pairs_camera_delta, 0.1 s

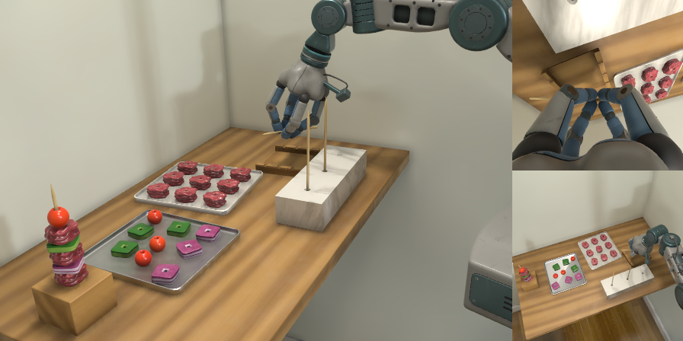R 66 -91 1222, -32 83 46, -95 -27 -18, 10, tips 0 -14 158, 14 0 157, 0 15 157, -14 0 158. Base. Camera 507, -5 -91 -40

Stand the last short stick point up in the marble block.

position x=+11 y=-10 z=-12 rotation rx=-0.9 ry=+2.1 rz=+9.1 grip=-10 thumb thumb_x=+0 thumb_y=+3 thumb_z=-1 index index_x=-4 index_y=+0 index_z=-2 middle middle_x=+0 middle_y=-3 middle_z=-1 ring ring_x=+5 ring_y=+0 ring_z=-2 | base forward=+0 left=+0 turn_left=+0.0
